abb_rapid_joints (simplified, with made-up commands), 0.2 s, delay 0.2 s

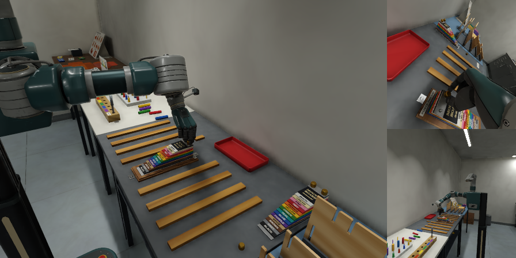R joints 93 17 -116 85 -99 100 -21, 543 -98 97, -1 -1 -100, -2 -100 1, 4, tips 12 32 125, 17 58 126, 6 45 74, -10 41 66, -21 40 60. Torso joints 766. Base. Camera 119 -808 598, 47 74 -47, 85 -53 0
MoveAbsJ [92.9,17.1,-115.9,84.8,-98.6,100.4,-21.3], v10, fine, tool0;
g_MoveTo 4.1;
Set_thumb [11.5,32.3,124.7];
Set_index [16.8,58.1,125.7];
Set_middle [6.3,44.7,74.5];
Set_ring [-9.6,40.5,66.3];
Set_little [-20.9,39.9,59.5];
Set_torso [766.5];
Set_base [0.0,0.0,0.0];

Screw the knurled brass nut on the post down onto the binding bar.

MoveAbsJ [92.9,17.0,-115.9,84.8,-98.6,100.5,-21.3], v10, fine, tool0;
g_MoveTo 11.4;
Set_thumb [16.5,26.4,124.5];
Set_index [15.7,63.5,125.6];
Set_middle [6.3,44.8,74.5];
Set_ring [-9.6,40.5,65.5];
Set_little [-20.7,39.9,59.6];
Set_base [0.0,0.1,0.0];
